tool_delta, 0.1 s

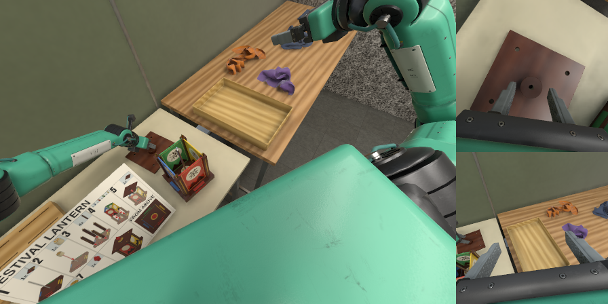R 160 206 482, -40 53 75, 79 -22 57, 110. L -389 732 502, 9 91 40, 97 0 -23, 54. Base. Camera 800, 0 84 54, 100 0 0

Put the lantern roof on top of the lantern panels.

R500500500500500500500 L499500526499500500518 B500500500
